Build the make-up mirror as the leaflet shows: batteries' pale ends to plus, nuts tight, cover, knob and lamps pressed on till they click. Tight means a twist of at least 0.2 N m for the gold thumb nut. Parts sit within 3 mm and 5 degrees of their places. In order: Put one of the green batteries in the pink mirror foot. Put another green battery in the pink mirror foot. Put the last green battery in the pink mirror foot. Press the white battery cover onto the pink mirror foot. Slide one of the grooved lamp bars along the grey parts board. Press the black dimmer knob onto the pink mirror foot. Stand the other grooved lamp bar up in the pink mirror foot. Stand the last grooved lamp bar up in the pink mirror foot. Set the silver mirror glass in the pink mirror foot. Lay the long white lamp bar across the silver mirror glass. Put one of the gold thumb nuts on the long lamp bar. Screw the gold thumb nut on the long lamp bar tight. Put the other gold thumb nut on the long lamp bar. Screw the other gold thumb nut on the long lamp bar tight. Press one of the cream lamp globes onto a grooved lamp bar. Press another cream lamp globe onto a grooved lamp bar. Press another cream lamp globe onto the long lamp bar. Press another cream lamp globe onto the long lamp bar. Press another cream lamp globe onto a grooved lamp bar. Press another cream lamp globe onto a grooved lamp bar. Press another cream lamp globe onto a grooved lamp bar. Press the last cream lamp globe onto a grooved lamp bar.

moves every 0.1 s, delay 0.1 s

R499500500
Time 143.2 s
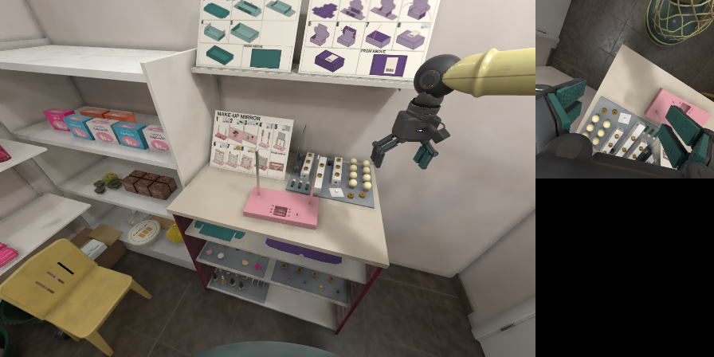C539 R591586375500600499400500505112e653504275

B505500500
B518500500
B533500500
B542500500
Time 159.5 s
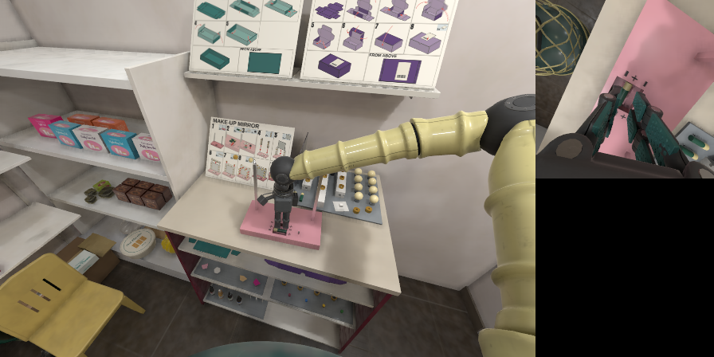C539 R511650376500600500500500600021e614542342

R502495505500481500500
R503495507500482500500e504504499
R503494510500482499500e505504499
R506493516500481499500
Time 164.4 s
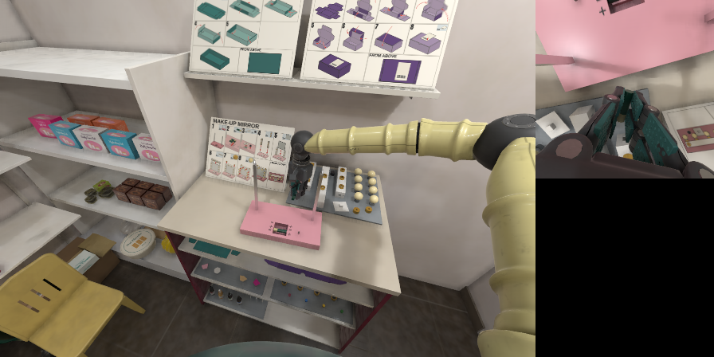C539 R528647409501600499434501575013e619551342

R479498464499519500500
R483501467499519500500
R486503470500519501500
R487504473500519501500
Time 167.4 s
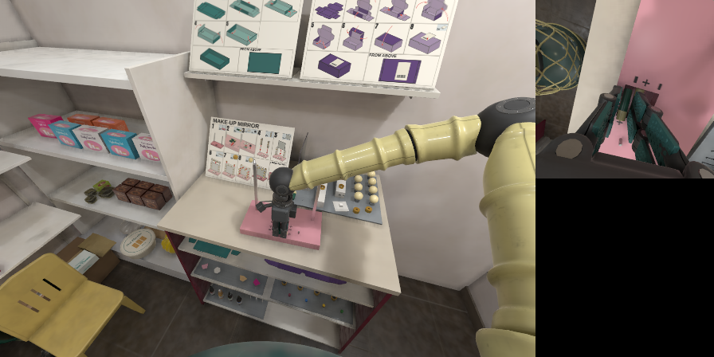C539 R510656370499600500524501597021e613544344

R500481500500497500500
R500483502500491500500
R500492503500485500500
R501497505500482499500
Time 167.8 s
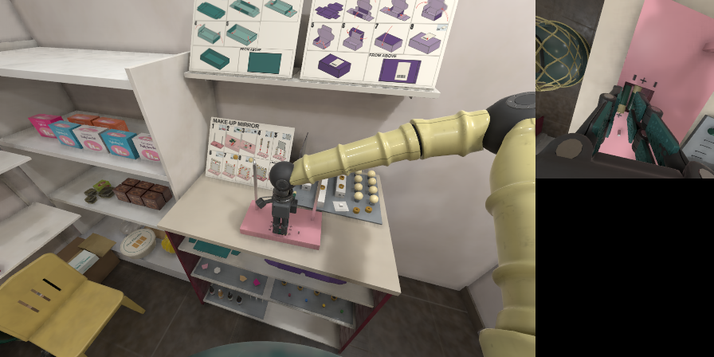C539 R510651371499600500518500598021e614541342

R501496506500481499500
R501495508500481500500
R502495510500482500500
R503495513500482500500
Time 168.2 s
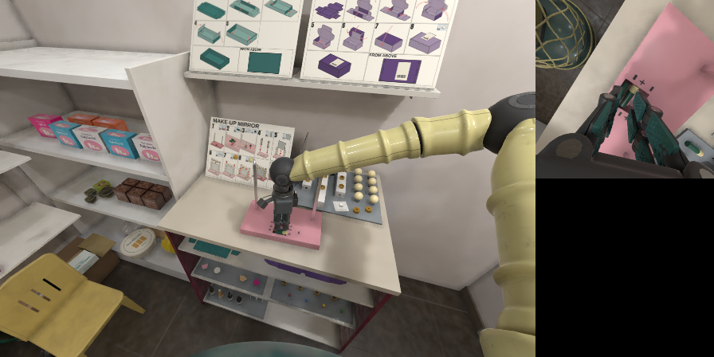C539 R510649373500600500489500599021e615541342

R503495515500481500500
R504496517500481500500
R505496519500482499500
R506497522500482499500e501508502
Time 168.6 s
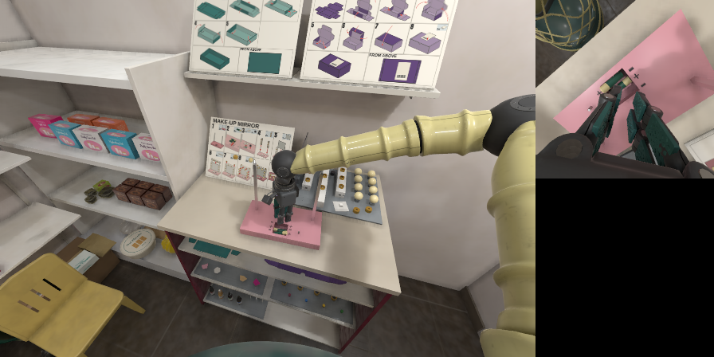C539 R512647379500600500465500594021e616543342

R506497525500481500500
R508498528500481500500
R510499529500482500500
R510501531500482500500
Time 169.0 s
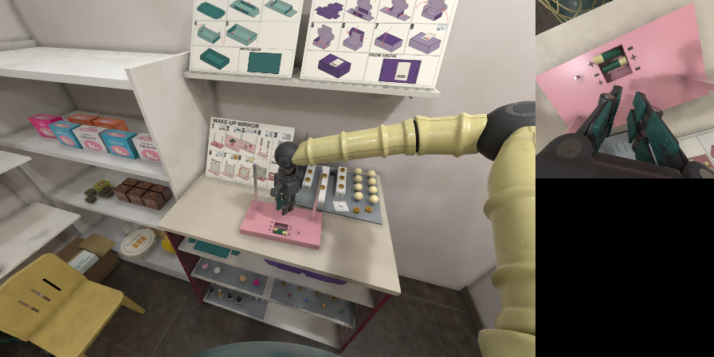C539 R515646391500600499437501578021e616546343

R511502534501482500500
R513504536501481500500
R514506537500481500500
R515507539500482500500
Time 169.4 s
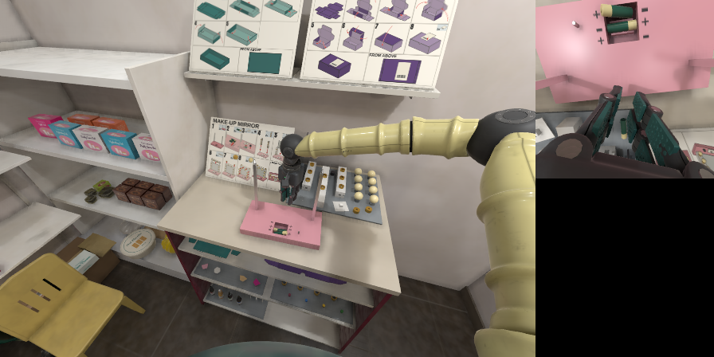C539 R520647405500600499418500557021e615550344

R516509539501483501500
R514508532501486501500
R510506522501490500500
R505503511501494499500
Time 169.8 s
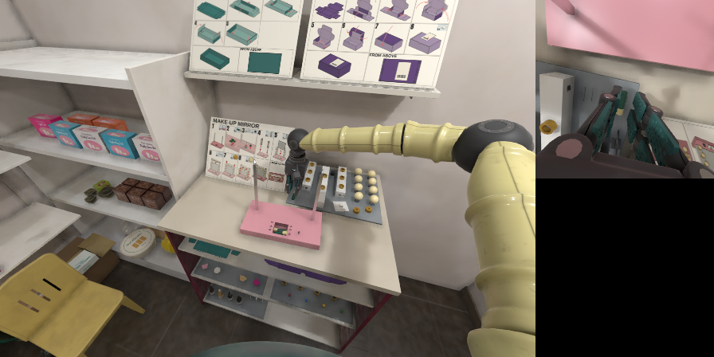C539 R526650422499600499406499535021e613557347

hold
R499499499501500500500
hold
R500501500
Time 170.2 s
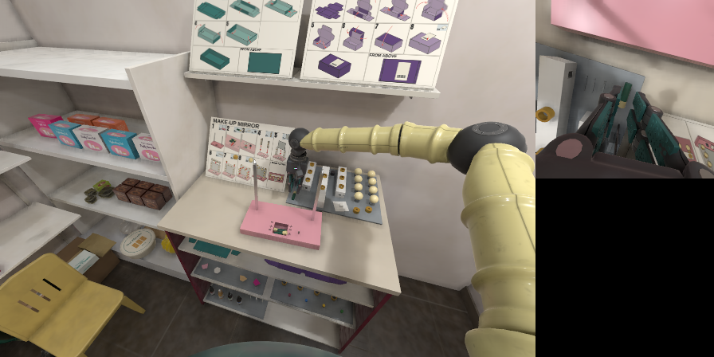C539 R528651425499600499405500530021e613558347

R500510500
R499519500
R499523500
R500521500
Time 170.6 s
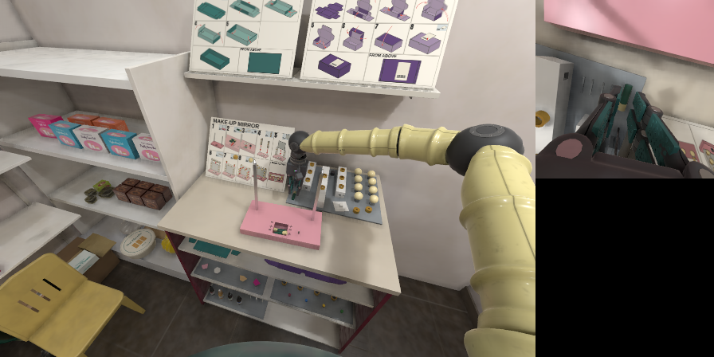C539 R528655425499600500405499530021e612560348

R500512499
hold
hold
R500500500500500500489
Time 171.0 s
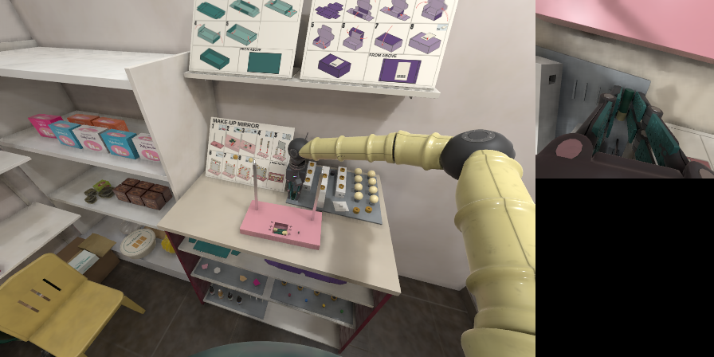C539 R528661424499600500405499530021e611562348

hold
hold
R499499500
hold
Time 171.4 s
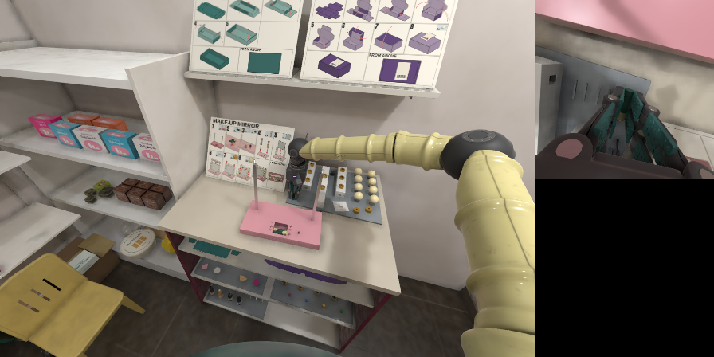C539 R528661424499600500405499530014e611563348

R499499500500500500495
hold
R500500500
hold
R500498500
R500487500
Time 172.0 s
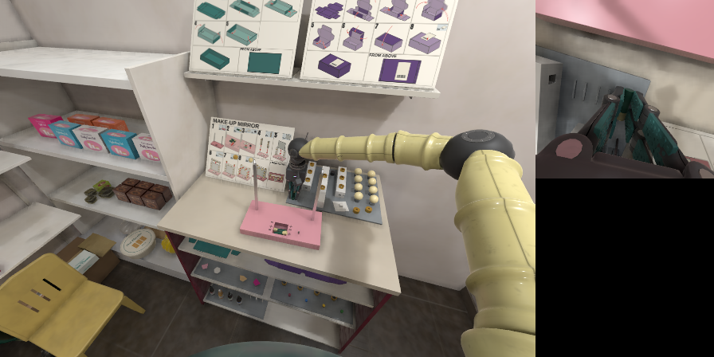C539 R528661425499600500405499530014e611563348

R499477499500502500500
R499478498500508500500
R499485497500514500500
R498492496500517500500
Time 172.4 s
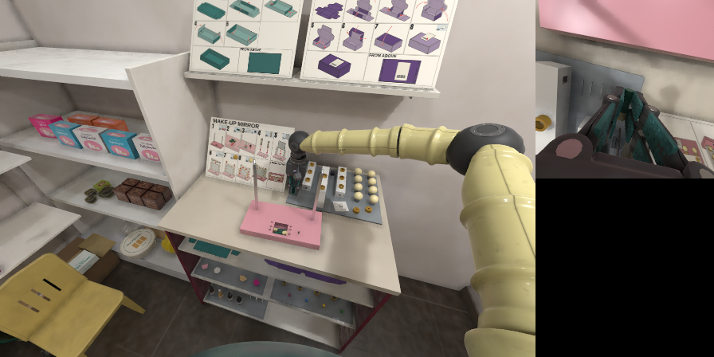C539 R527653424499600500408499538014e612559348

R498493494500518500500
R497493492500519500500
R495494489500519500500
R493495486499518500500
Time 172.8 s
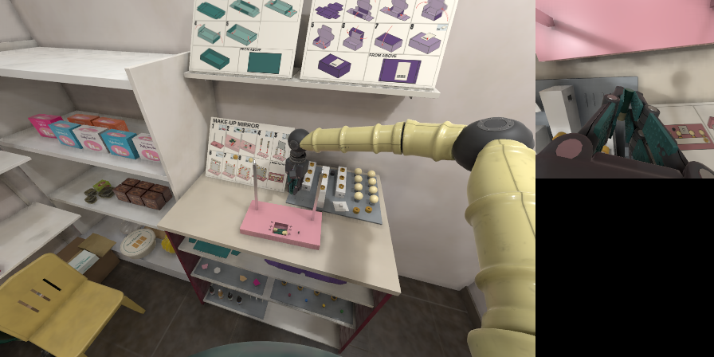C539 R526650421499600501422499562014e613555347

R492494484499519500500
R491494481500519500500e503494497
R490496479500519500500e503494497
R489497476500519500500
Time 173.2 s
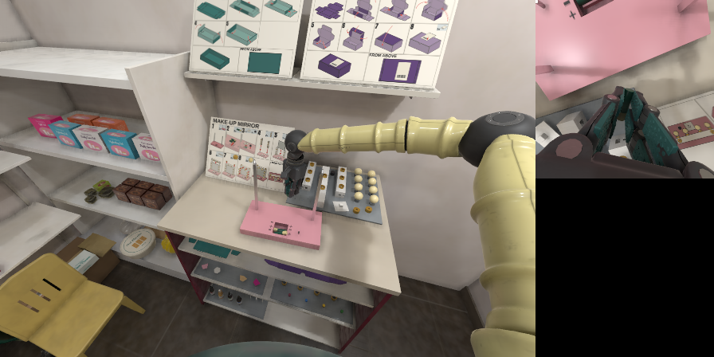C539 R523648415499600500440499580014e614551345

R488497475499518500500
R488498474499518500500
R488499473499519500500
R489501472500519500500
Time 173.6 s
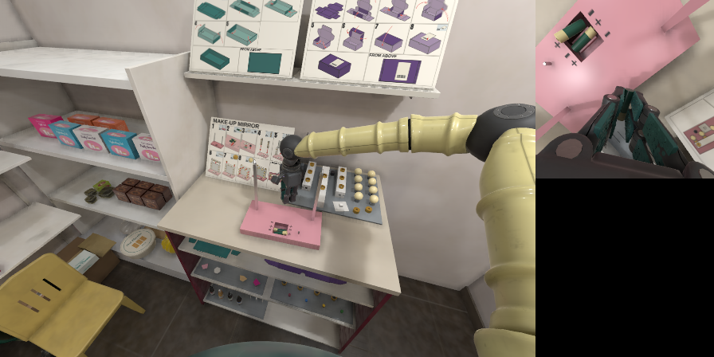C539 R518647402500600500468500595014e614547344

R490502472500519500500
R491503473500519501500
R491504473499519501500
R492505474499518500500
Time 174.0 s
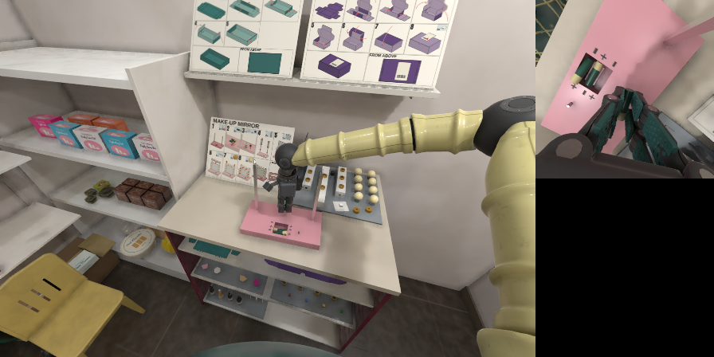C539 R514648390499600500497500600014e614543343

R493506475499518500500
R494505479500515500500
R496504485500510500500
R498502493499505500500
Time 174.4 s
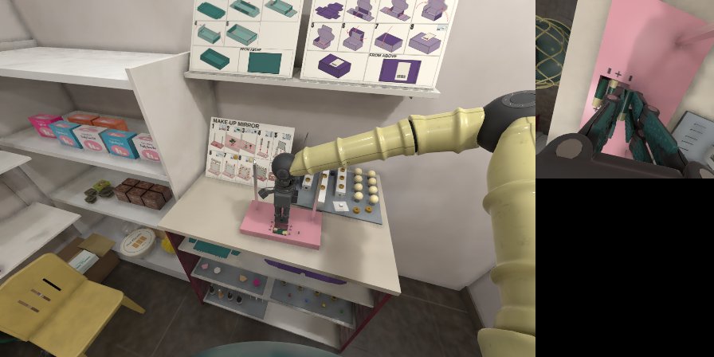C539 R511651381499600500519500598014e613541343

R499500498
R500499500500500500500
hold
R500501500
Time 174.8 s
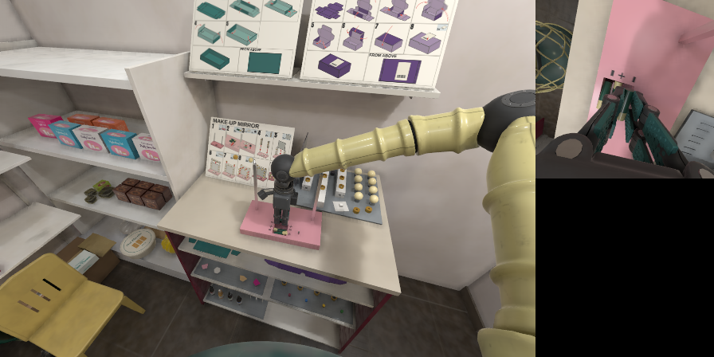C539 R511651379499600499524501597014e613541343

R499506500
R499511500
R499513500
R500511500
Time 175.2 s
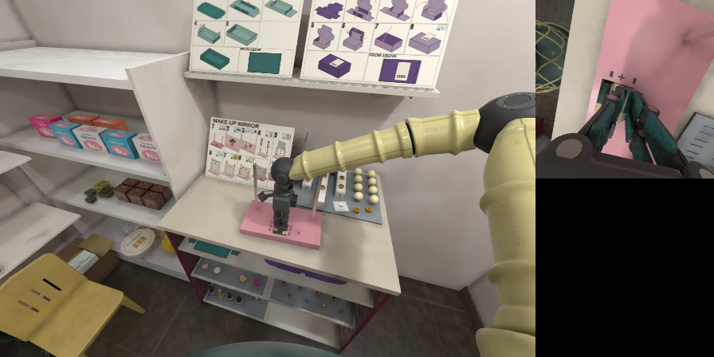C539 R511654379499600499524501597014e612542343

R500506500501500500500
hold
hold
R499500500500500500510
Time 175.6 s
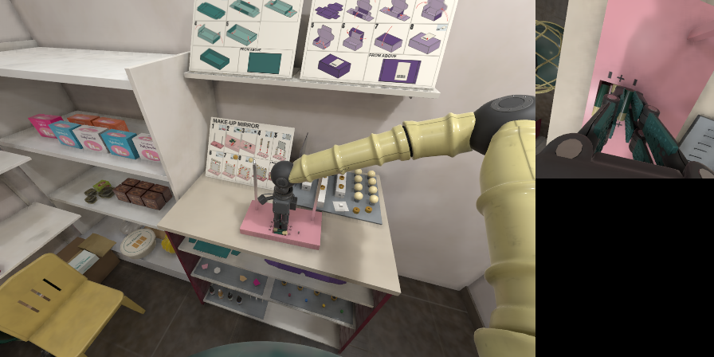C539 R511657380499600500524500597014e611543344

R500500500500500500507
R500500500
hold
hold
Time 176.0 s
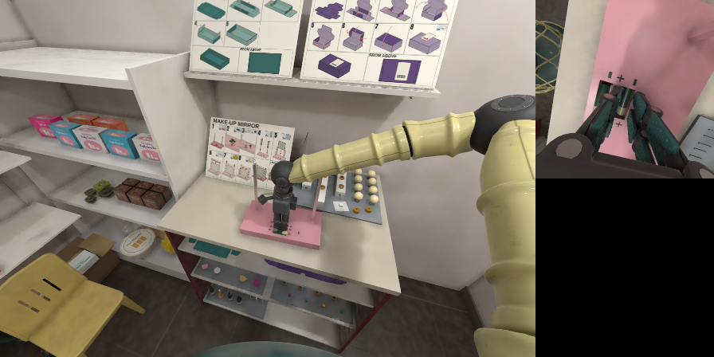C539 R511657379499600500524500597021e611543344

hold
R500491499
R502483495
R509485485
R517494475
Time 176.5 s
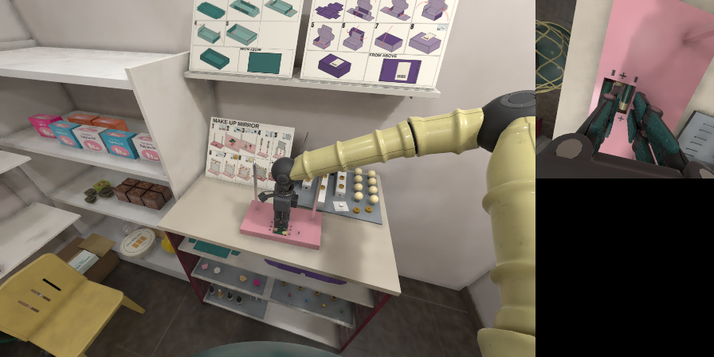C539 R512652378499600501524500597021e613541343

R521499471e524498485
R519501471499500500500e523501486
R515506476
R510511484
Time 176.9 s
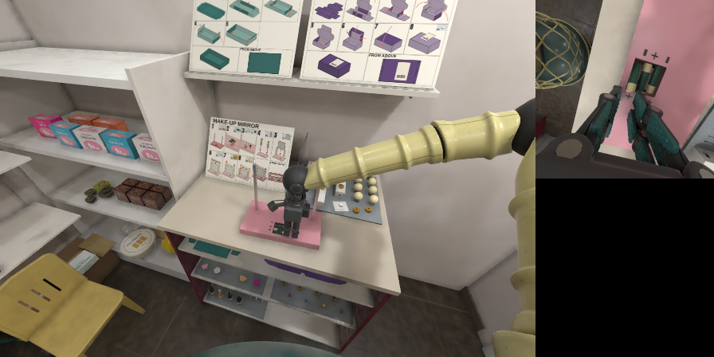C539 R520652366499600500524500597021e622539337

R502512492
R496509498
R494505501
R494501501
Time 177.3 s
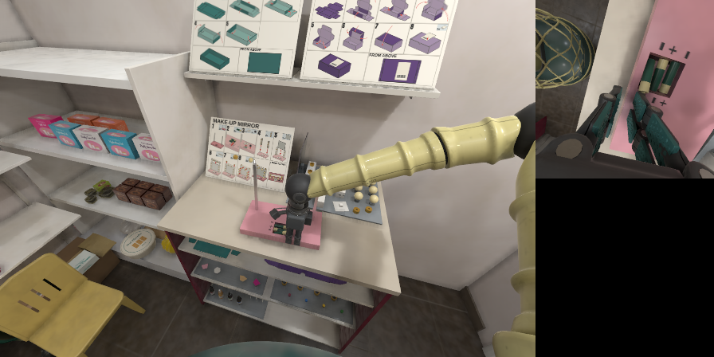C539 R521656363499600500524500597021e623541336

hold
hold
hold
R497494501
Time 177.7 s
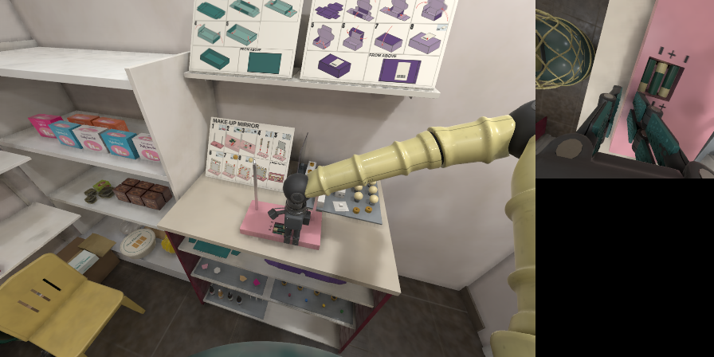C539 R520656363499600500524500597021e622541337

R493489502
R484491505
R476498507
R474501508
